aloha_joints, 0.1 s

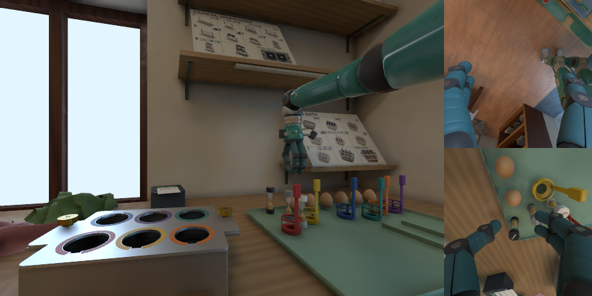R joints 88 95 -76 46 -73 91 14, 436 -688 162, 1 3 -100, -74 67 1, 48, tips 0 -33 145, 12 32 146, -12 32 147. L joints 124 136 -86 127 -69 105 -71, 246 470 241, 0 0 -100, 0 -100 0, 126, tips 0 75 145, 12 -74 147, -12 -74 147. Torso joints 440. Base. Head -46 0. Camera 167 -65 231, 70 -72 0, -72 -70 0
[2.169, 2.370, -1.506, 2.218, -1.200, 1.827, -1.236, 1.00, 0.000, 0.075, 0.145, 0.012, -0.074, 0.147, -0.012, -0.074, 0.147, 1.528, 1.653, -1.320, 0.798, -1.279, 1.593, 0.249, 0.38, 0.000, -0.033, 0.145, 0.012, 0.032, 0.146, -0.012, 0.032, 0.147, 0.440, 0.000, 0.000, 0.000, -0.802, 0.000]

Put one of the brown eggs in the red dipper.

[2.170, 2.371, -1.504, 2.216, -1.199, 1.829, -1.237, 1.00, 0.000, 0.075, 0.145, 0.012, -0.074, 0.147, -0.012, -0.074, 0.147, 1.427, 1.592, -1.328, 0.706, -1.238, 1.504, 0.155, 0.38, 0.000, -0.033, 0.145, 0.012, 0.032, 0.146, -0.012, 0.032, 0.147, 0.440, 0.000, 0.000, 0.000, -0.801, 0.000]
